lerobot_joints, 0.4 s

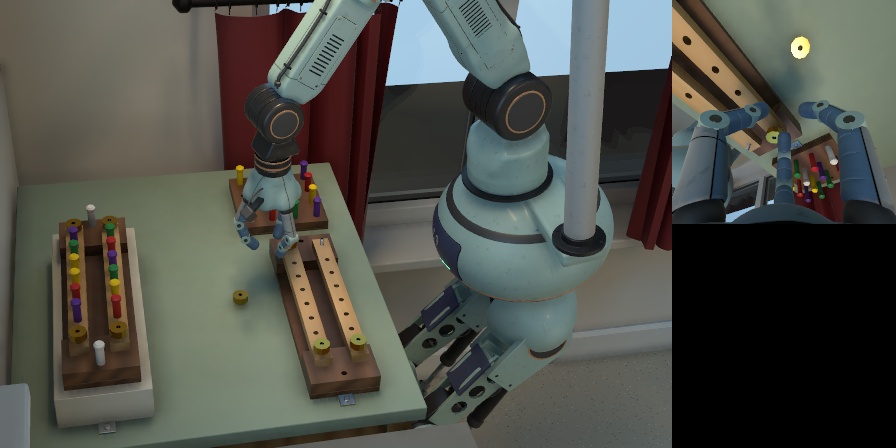R joints -13 19 117 -4 36 81, 396 91 89, 0 -1 -100, 42 -91 1, 39, tips 0 -27 146, 24 14 146, -24 14 146. Torso joints 242. Base. Camera 659 1476 1155, -21 -78 -59, -97 22 5
{"j1.pos": -12.7, "j2.pos": 18.5, "j3.pos": 116.9, "j4.pos": -4.2, "j5.pos": 35.7, "j6.pos": 81.0, "grip.pos": 28, "thumb_x.pos": 0.0, "thumb_y.pos": -27.5, "thumb_z.pos": 146.2, "index_x.pos": 23.6, "index_y.pos": 14.2, "index_z.pos": 146.3, "middle_x.pos": -24.1, "middle_y.pos": 14.5, "middle_z.pos": 146.2, "t1.pos": 242.3, "forward.pos": 0.0, "left.pos": 0.0, "turn_left.pos": 0.0}

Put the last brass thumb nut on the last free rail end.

{"j1.pos": -15.2, "j2.pos": 27.2, "j3.pos": 106.2, "j4.pos": -3.8, "j5.pos": 37.8, "j6.pos": 68.6, "grip.pos": 28, "thumb_x.pos": 0.0, "thumb_y.pos": -27.6, "thumb_z.pos": 145.9, "index_x.pos": 23.2, "index_y.pos": 14.5, "index_z.pos": 146.0, "middle_x.pos": -24.1, "middle_y.pos": 14.3, "middle_z.pos": 146.3, "t1.pos": 242.3, "forward.pos": -0.2, "left.pos": 0.0, "turn_left.pos": 0.0}
